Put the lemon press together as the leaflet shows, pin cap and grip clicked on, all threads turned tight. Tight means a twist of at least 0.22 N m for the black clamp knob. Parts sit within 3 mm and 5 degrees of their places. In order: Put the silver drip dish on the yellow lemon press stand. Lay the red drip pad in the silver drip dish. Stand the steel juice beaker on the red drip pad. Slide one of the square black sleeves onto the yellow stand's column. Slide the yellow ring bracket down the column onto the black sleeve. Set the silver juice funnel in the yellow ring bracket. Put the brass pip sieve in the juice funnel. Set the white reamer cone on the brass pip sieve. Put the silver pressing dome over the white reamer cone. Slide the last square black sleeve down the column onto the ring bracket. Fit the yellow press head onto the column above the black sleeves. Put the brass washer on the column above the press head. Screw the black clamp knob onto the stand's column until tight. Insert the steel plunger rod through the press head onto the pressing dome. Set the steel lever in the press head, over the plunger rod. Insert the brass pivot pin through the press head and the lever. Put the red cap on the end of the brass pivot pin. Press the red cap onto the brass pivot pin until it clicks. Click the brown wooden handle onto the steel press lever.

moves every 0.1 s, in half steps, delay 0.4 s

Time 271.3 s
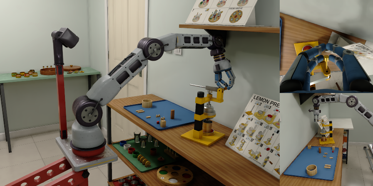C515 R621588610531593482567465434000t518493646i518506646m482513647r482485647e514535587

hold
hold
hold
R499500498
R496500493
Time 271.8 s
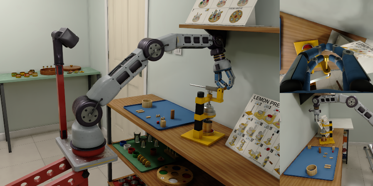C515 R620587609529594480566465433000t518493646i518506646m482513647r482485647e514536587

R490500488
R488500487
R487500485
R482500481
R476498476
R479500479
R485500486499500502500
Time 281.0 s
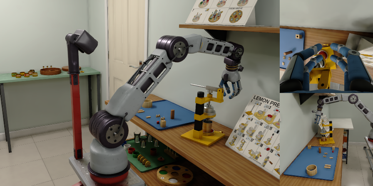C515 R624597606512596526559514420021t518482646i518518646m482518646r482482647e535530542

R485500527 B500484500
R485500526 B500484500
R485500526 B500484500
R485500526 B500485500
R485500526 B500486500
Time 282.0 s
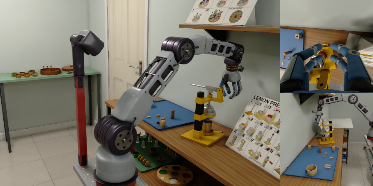C515 R624597606512596526559514420021t518482646i518518646m482518646r482482647e540531534

R491500517 B500489500
R491500517 B500489500
R491500517 B500490500
R492500515 B500492500
R491500513 B500492500
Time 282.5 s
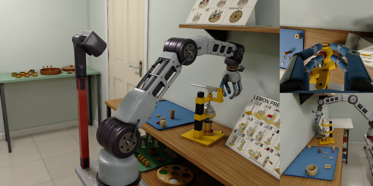C515 R624597605512596526559515420021t518482646i518518646m482518646r482482647e542531531

R493500511 B500493500
R495500510 B500493500
R495500510 B500494500
R495500510 B500495500
R496500507 B500496500
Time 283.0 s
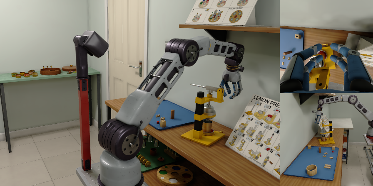C515 R624597605512596526559515420021t518482646i518518646m482518646r482482647e543532529

R495500506 B500497500
R497500503 B500497500
hold
R499500502
hold
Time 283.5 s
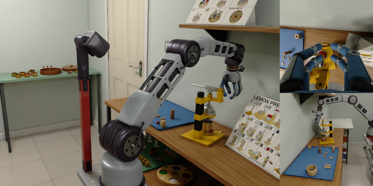C515 R624597605512596526559515420021t518482646i518518646m482518646r482482647e544533528

R501500502
hold
hold
hold
R499528504499498502500
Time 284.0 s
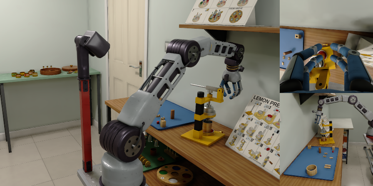C515 R624597605512596527559515420021t518482646i518518646m482518646r482482647e544533527

R499556511498496507500
R498580515497494509500
R498580515499492509500
R498584515499492509500
R498586513499492509500
R498584515499494509500
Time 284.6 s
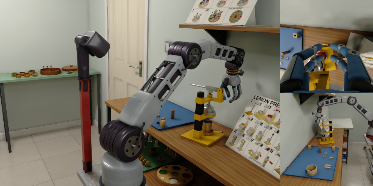C515 R624604606509596526560515421021t518482646i518518646m482518646r482482647e546535529

R496584514499494509500
R496586514500494506500
R496584514500494506500
R496574514500494506500
R497564511
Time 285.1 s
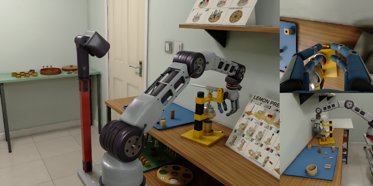C515 R623625610500597524563519425021t518482646i518518646m482518646r482482647e552545534

R497536505501498502500
hold
hold
hold
R500500500
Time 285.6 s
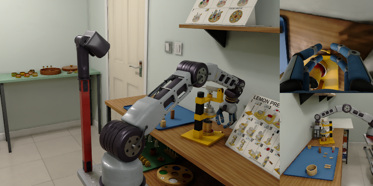C515 R622643613494597524566522428021t518482646i518518646m482518646r482482647e557556539

R502504499503498503500
R504510499511494507500
R506518498511494509500
R502520499
R500524500
R498522501501500502500
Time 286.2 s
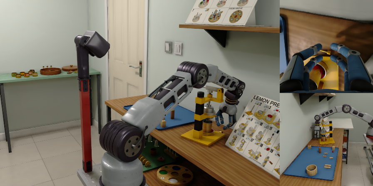C515 R622644613492596525566524429021t518482646i518518646m482518646r482482647e557557539

R500518500
hold
hold
hold
R500504500
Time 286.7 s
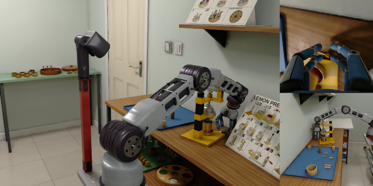C515 R622649613488595529567529431021t518482646i518518646m482518646r482482647e560560538

R500510500499500498500
R500512500
R501510502499498498500
R501506502
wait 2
Rt500501500i500499500m500500501r500502500
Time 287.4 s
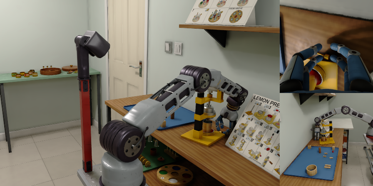C515 R622652613488595529567529431021t518482646i518518646m482518646r482482647e560561539

Rt500504500i500496500m500496500r500505500
Rr500505500
Rt500504500i500496500m500496500r500505500
Rt500504500i500496500m500496500r500506499
Rt500504500i500496500m500501500r500506499
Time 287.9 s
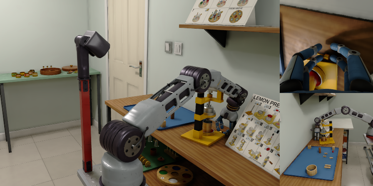C515 R623652613489595528567528432020t518482646i518518646m482518646r482482647e560562539

Rt500504500i500496500m500501500r500507499
Rt500504500i500496500
Rt500504500i500496500r500506499
Rt500504500i500495500r500507499
Rt500504500i500495500
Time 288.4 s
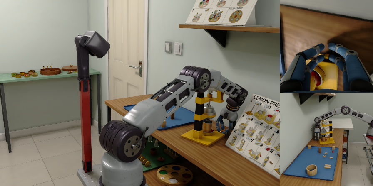C515 R622652613488595529567529432008t518489646i518512646m482514647r482486647e560562539

Rt500500499i500498499m500497499r500504498
Rt500503498i500494497m500492498r500509496
Rt500502498i500496497m500494498r500507497
hold
hold
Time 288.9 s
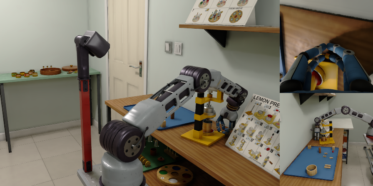C515 R622652613488595529567529432000t518494647i518508647m482516647r482488648e560562539

Ri500497499
R500502500
R500496500
R500488500
R500482500
R500482500
R500488500
hold
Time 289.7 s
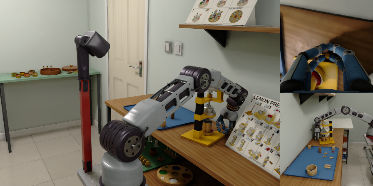C515 R622652613488595529567529432000t518494646i518507646m482515646r482489647e560562539

Rt500500501i500500501m500502502r500498502
Rt500502501i500497501m500499502r500501502
Rt500500501i500499500r500499501
R502500501502504499500t500494500i500505500m500501500r500494500
R506504505504510499500t500490499i500509499m500506500r500489500
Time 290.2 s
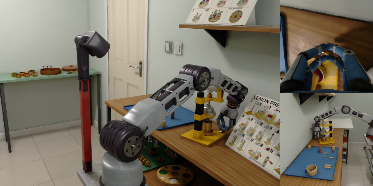C515 R622648613489595529567529432000t518493646i518507646m482511645r482494645e560560538

R506504505504510499500t500491500i500510500m500507500
Rr500493500
R500500500502502499500r500497500
hold
hold
R500506500
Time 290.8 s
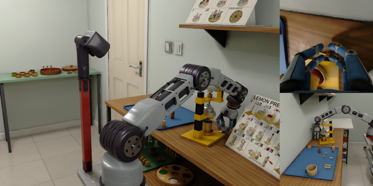C515 R623649614490595531564529429014t518485647i518514647m482515647r482486647e560560538

R500510500
R500512500
R500510500
R500510500
R500510500
